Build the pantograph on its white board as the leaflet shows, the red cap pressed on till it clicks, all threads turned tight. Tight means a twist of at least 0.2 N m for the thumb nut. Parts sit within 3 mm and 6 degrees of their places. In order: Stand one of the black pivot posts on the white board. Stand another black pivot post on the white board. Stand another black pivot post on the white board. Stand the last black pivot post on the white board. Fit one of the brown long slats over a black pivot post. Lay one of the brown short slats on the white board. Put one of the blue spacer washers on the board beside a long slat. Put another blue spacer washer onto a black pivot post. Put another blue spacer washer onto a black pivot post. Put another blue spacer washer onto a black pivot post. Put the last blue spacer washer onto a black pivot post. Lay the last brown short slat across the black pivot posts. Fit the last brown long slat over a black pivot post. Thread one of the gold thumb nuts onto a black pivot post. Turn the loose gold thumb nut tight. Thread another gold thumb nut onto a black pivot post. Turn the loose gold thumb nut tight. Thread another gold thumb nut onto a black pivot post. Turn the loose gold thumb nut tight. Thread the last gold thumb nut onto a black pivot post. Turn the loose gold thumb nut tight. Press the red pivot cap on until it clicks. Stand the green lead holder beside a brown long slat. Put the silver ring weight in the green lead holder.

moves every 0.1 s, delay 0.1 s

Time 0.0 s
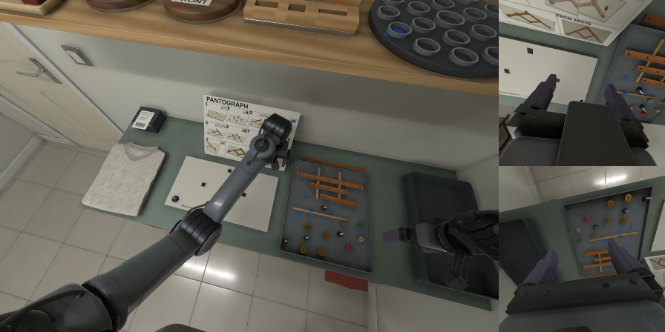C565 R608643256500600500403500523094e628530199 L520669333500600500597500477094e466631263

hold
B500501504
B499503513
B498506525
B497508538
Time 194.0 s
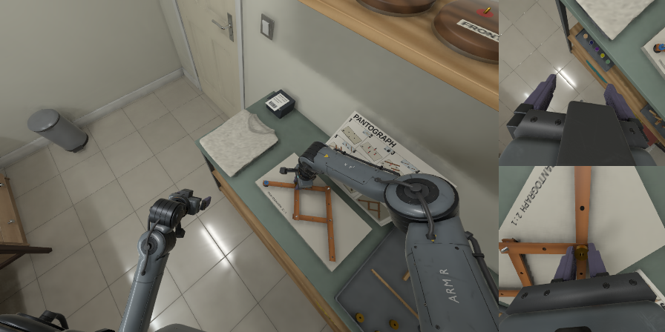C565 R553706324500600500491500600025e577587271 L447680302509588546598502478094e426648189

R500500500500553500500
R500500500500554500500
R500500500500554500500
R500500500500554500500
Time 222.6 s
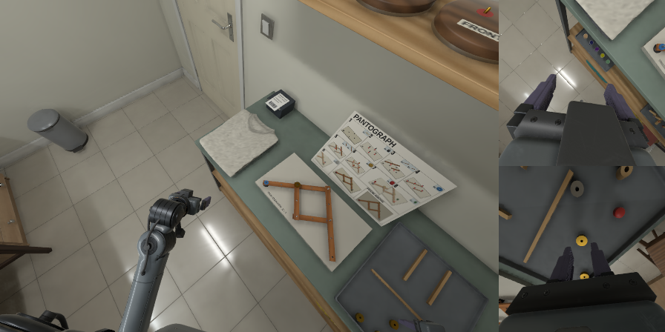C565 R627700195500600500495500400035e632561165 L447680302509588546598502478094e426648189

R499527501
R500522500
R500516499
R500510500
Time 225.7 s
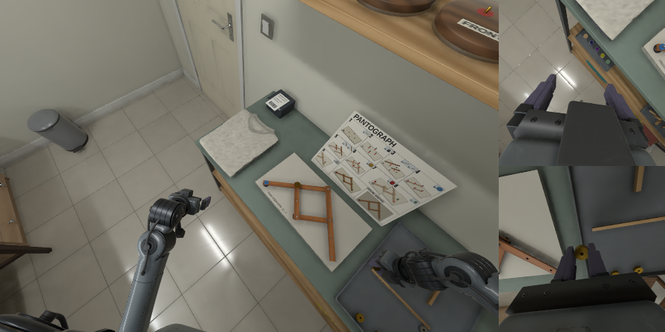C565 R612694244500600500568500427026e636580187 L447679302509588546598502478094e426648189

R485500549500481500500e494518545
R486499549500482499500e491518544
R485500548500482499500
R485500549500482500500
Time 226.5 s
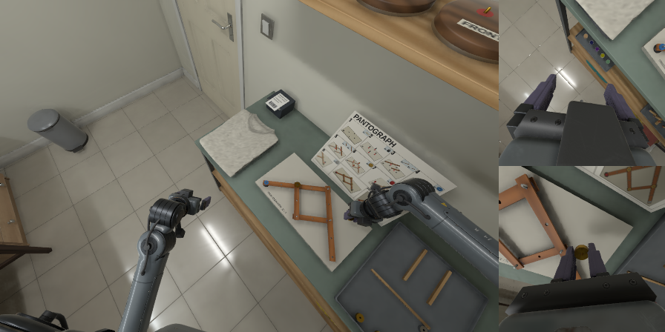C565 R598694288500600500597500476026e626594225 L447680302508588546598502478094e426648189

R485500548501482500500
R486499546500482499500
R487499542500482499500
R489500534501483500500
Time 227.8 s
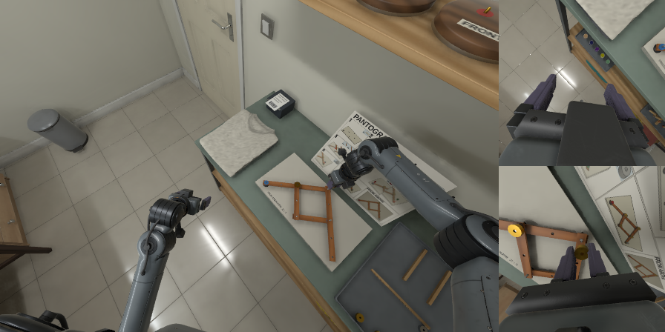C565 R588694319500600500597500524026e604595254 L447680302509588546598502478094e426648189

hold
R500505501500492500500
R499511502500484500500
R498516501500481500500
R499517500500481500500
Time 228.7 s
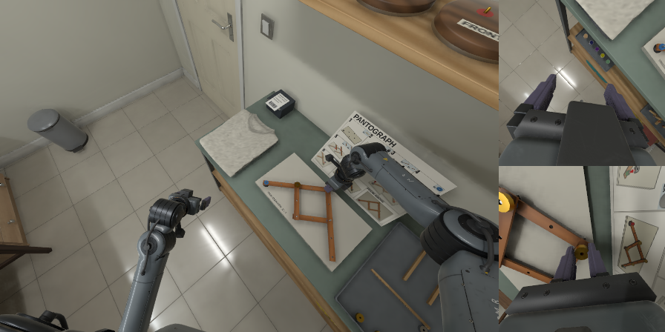C565 R588703320500600500577500564026e599597257 L447680302509588546598502478094e426648189

R500505500501481500500
R500505500500483500500
R499503500500490500500
R499502500500496500500
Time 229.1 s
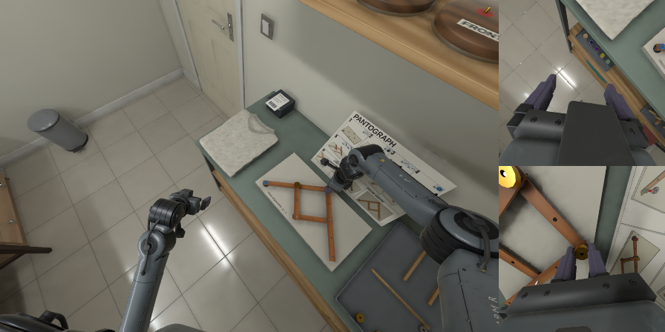C565 R588705320500600500558500582026e598597257 L447680302509588546598502478094e426648189

hold
hold
R500502500500523500500
R500502500500546500500
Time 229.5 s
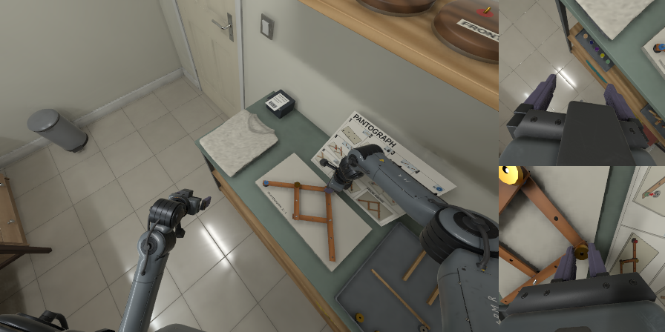C565 R588705320500600500559500580026e598597258 L447680302509588546598502478094e426648189

R500502499500553500500
R500502499500553500500
R500502500500554501500
R500502500500554500500
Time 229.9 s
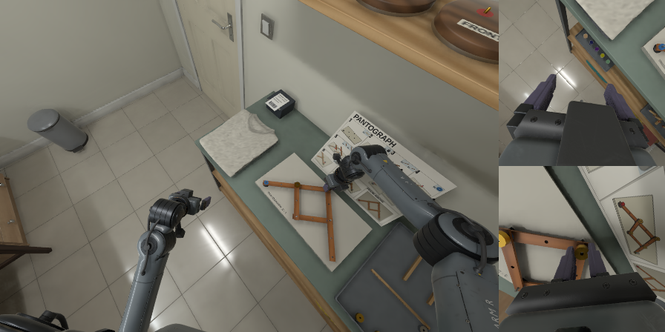C565 R588705320500600500599500515026e598601256 L447680302509588546598502478094e426648189

R500502500500554500500
R500502499500554500500
R501502499501555500500
R501502499500554500500
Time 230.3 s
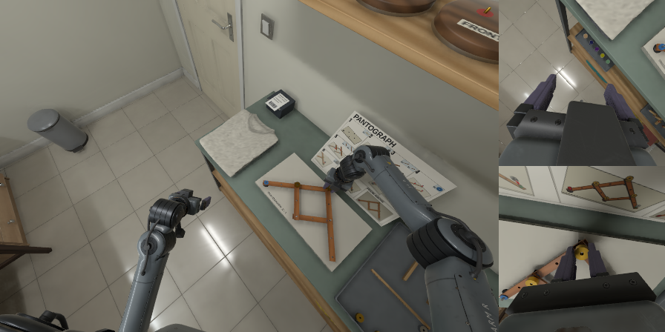C565 R588705320500600500579500439026e597605254 L447680302509588546598502478094e426648189

R501502499500554500500
R500502499500554500500
R501502499500554500500
R501502499500554500500
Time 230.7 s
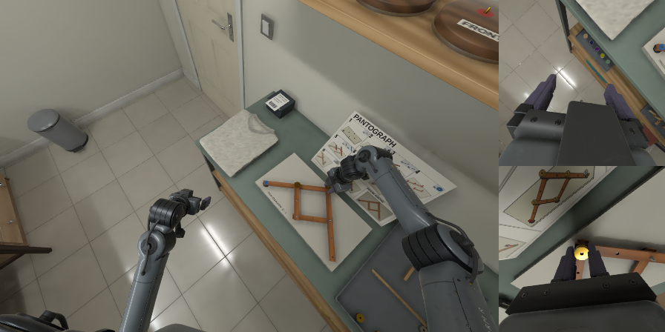C565 R588705320500600500511500401026e597609252 L447680302509588546598502478094e426648189

R500502499500554500500
R500502499500554500500
R500502499500554500500
R500502499500554500500
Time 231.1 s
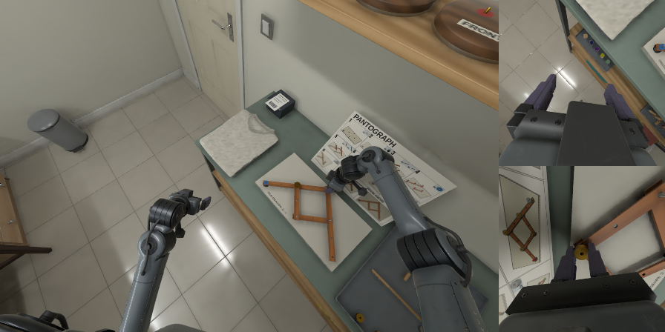C565 R588705320500600500436500424026e595613251 L447680302509588546598502478094e426648189

R500502499500554500500
R500502499500554500500
R500502499500554500500
R500502499500554500500
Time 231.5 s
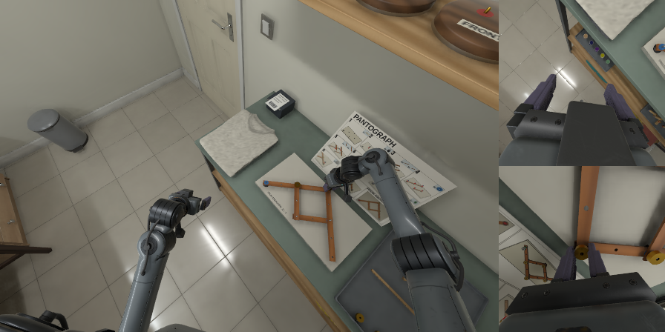C565 R588705320500600500400500494026e593616249 L447680302509588546598502478094e426648189

R500502499501554500500e498507496
R500502499501554500500
R500502499500554501500
R500502499500550500510
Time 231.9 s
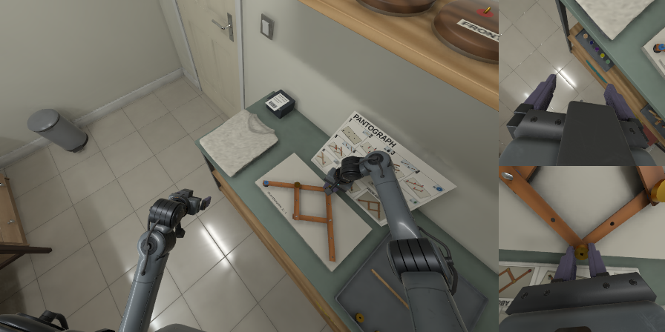C565 R588705320500600500426500568026e592619247 L447680302509588546598502478094e426648189

R499502499500531500508
R500502499500512500500
hold
hold
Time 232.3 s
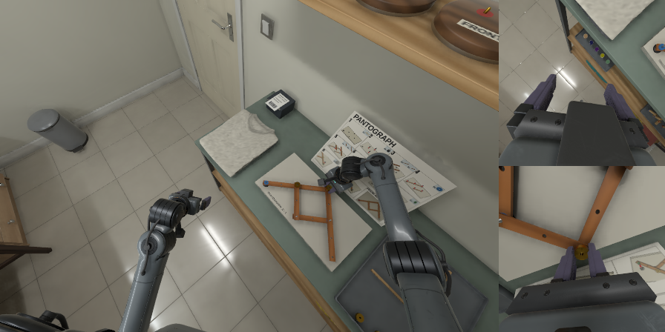C565 R588705320500600500456500590028e590622246 L447680302509588546598502478094e426648189

hold
R500500500500497500500
R500500500500477500500
R500500500500456500500
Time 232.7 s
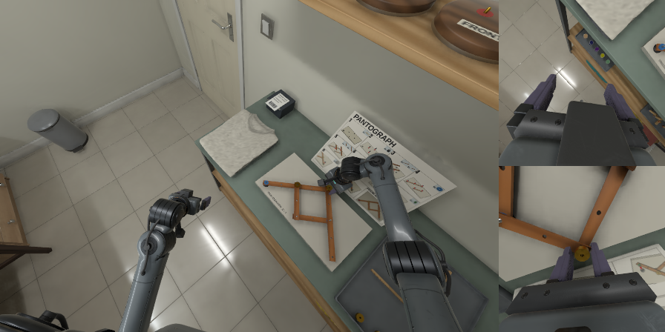C565 R588706319500600500451500587034e590622246 L447680302509588546598502478094e426648189

R501499500500447500500
R501499500500446500500
R500500500500446500500
R500500500500446500500
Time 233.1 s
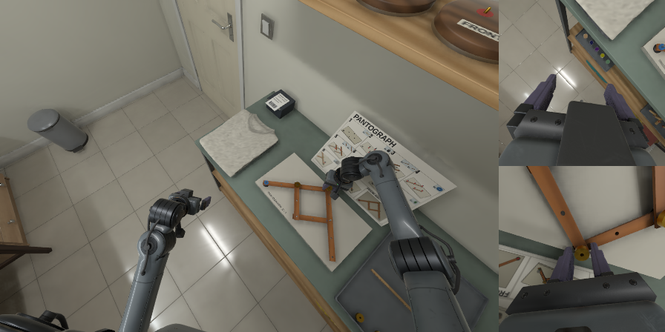C565 R588706319500600500403500525034e593618248 L447680302509588546598502478094e426648189

R500500500500445500500
R500500500499445500500
R500500500500445500500
R500500501500446500500
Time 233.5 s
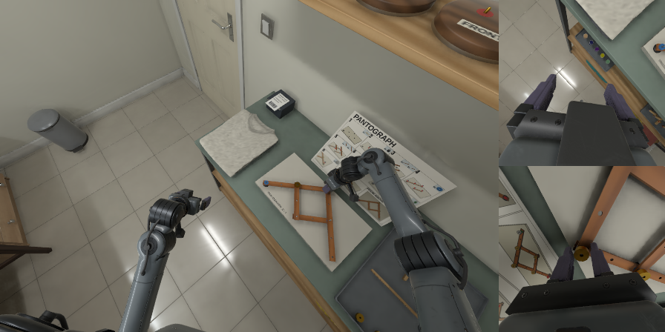C565 R588706319500600500417500445034e594615250 L447680302509588546598502478094e426648189

R501500500500446499500
R499499501500446500500
R500500499500446500500
R500500500500445500500
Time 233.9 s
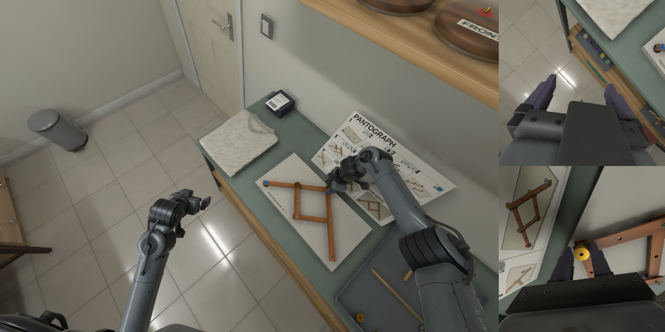C565 R588706320500600500484500401034e596611251 L447680302509588546598502478094e426648189

R500500500500445500500
R500499501500446500500
R500500499500446500500
R500500500500446500500
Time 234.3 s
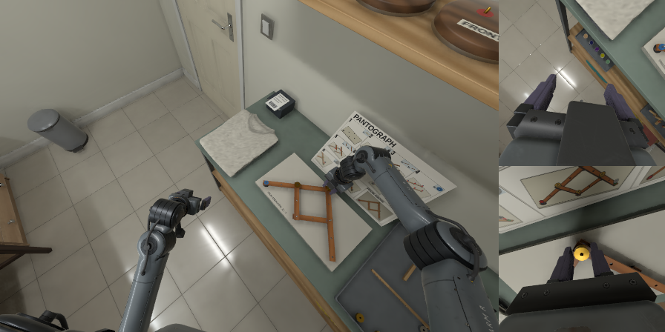C565 R588705320500600500563500422034e597607253 L447680302509588546598502478094e426648189

R500500500500446500500
R500500500500445500500
R500500500500445500500
R500500500500446500500
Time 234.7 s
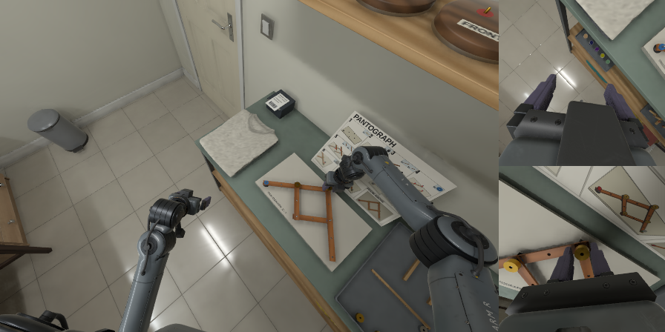C565 R588706319500600500600500495034e598603255 L447680302509588546598502478094e426648189

R500500501500446500500
R500500500500446500500
R500500500500445500500
R500500500500449500500
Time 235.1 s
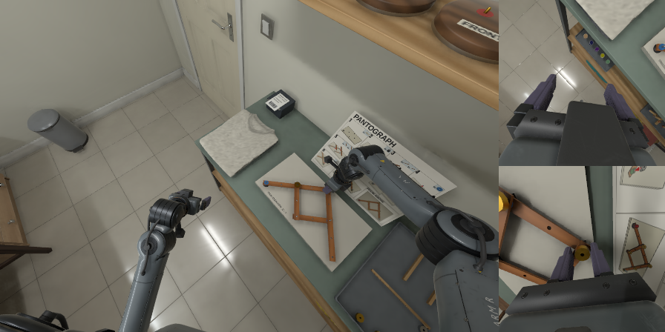C565 R588706319500600500571500571034e598599257 L447680302509588546598502478094e426648189

R500499500500469500500
hold
R501500499500499500500
R500500500500500500466
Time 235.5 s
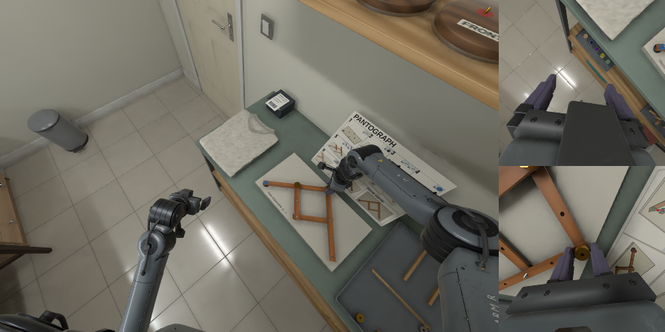C565 R588705319500600500539500592034e598596258 L447680302509588546598502478094e426648189

R500500500
hold
hold
hold
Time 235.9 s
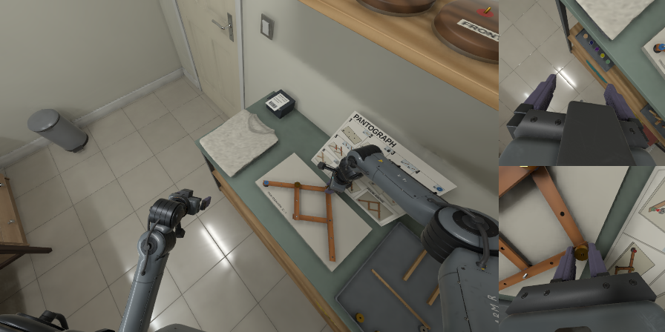C565 R588705319500600500539500592026e598596258 L447680302509588546598502478094e426648189

hold
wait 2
R500500500500523500500
R500500500500546500500
R500501500500554501500
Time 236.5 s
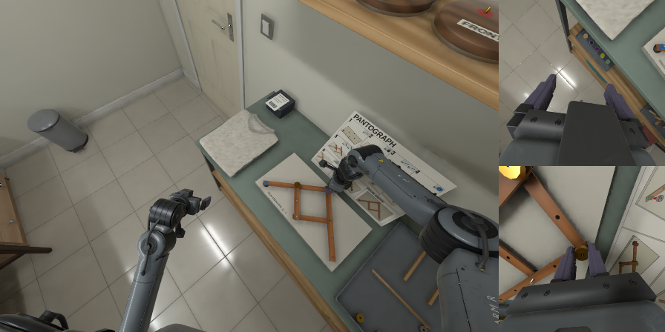C565 R588705320500600500560500580026e598597258 L447680302509588546598502478094e426648189

R500500500500555501500
R500500500500555500500
R500501500500554500500
R500500499500554500500
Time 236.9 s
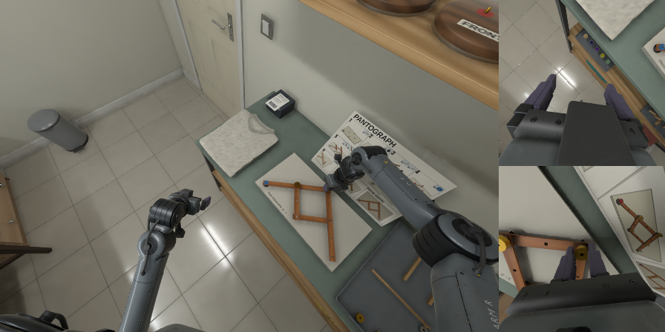C565 R588706320500600500600500509026e598602256 L447680302509588546598502478094e426648189

R500500499500554500500
R500501499499554500500
R500501499499555500500
R500500499500555500500
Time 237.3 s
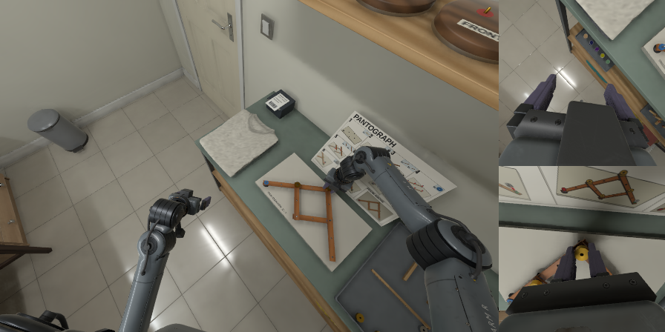C565 R588706320500600500574500433026e598606253 L447680302509588546598502478094e426648189

R500500499500554500500
R500500499499554500500
R500501499499554500500
R500501499500554500500
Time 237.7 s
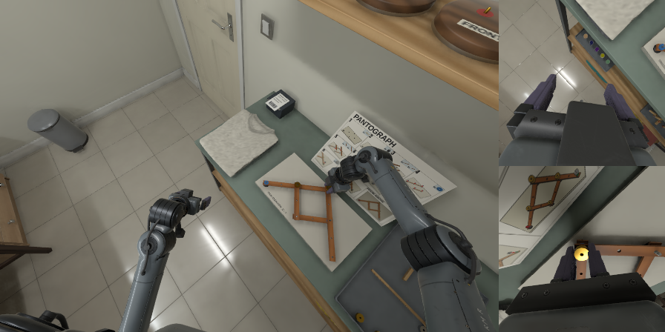C565 R588706320500600500500500400026e596610252 L447680302509588546598502478094e426648189

R500500499500555501500
R500500499500554501500
R500500499499554500500
R499501499499555500500
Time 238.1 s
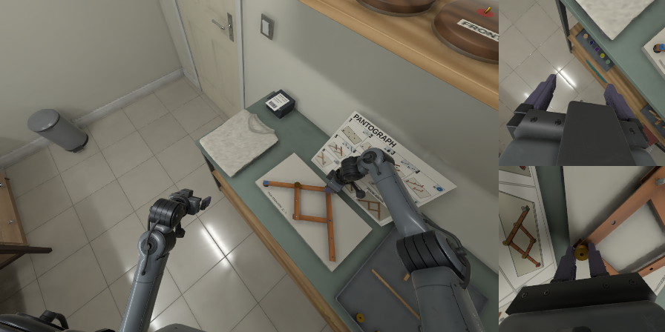C565 R588706320500600501426500433026e595614250 L447680302509588546598502478094e426648189

R499501500500555500500
R500500500500554501500e498505498
R500500500500554501500
R500500500500554500500
